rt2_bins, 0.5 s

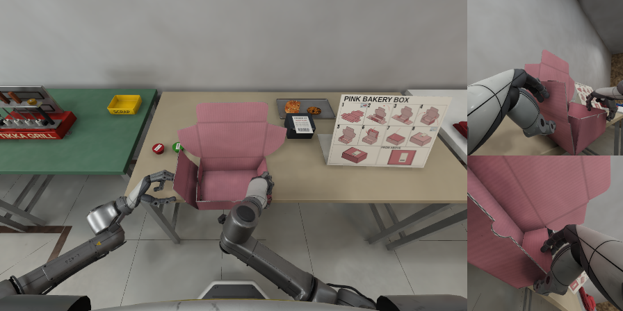R 465 -115 76, 25 -50 -83, 94 -9 33, 64, tips 12 11 133, 27 87 135, 3 95 135, -11 44 70. L 466 213 101, 15 -92 -37, -75 14 -64, 49, tips 13 -18 134, 26 -84 135, 7 -84 136, -11 -43 71. Base. Head 0 52. Camera 126 3 731, 62 0 -79, 0 -100 0

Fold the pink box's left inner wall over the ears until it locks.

0 128 128 128 128 128 128 135 128 128 128 128 128 128 128 128 128 128 128 128 149 101 140 164 79 82 131 128 128 128 128 128 128 128 128 128 128 128 128 128 128 128 128 128
